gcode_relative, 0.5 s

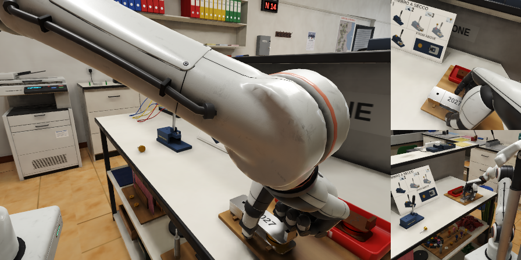R 610 -225 37, -5 34 -94, 99 14 0, 37, tips 22 26 177, 21 107 178, 9 62 106, -14 57 94, -30 55 85. Base. Camera 363 -492 323, 35 89 -29, 93 -37 -1

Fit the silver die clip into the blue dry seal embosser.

G91 G1 X0.0 Y0.0 Z0.0 A0.0 B0.0 C0.0 S24.5
M100 (thumb) -0.3 9.5 0.0
M100 (index) 0.1 -8.0 0.1
